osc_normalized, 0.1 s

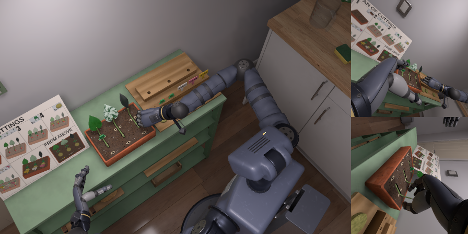R 613 -45 111, 70 -18 -69, 26 97 1, 20, tips 15 22 125, 15 72 126, 6 43 74, -10 40 65, -21 39 59. L 516 303 254, 1 -98 -19, -100 -2 6, 96, tips 15 12 123, 21 -106 124, 4 -106 125, -13 -107 122, -28 -104 102. Base. Camera 56 451 1480, 29 -38 -88, -78 -63 2

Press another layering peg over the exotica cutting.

[-0.035, -0.139, -0.010, 0.000, 0.000, 0.000, 0.58, 0.000, 0.000, 0.000, 0.000, 0.000, 0.000, 0.000, 0.000, 0.000, 0.000, 0.000, 0.000, 0.000, 0.000, 0.000, 0.000, 0.000, 0.000, 0.000, 0.000, 0.000, -1.00, 0.000, 0.000, 0.000, 0.000, 0.000, 0.000, 0.000, 0.000, 0.000, 0.000, 0.000, 0.000, 0.000, 0.000, 0.000, 0.000, 0.000, 0.000]
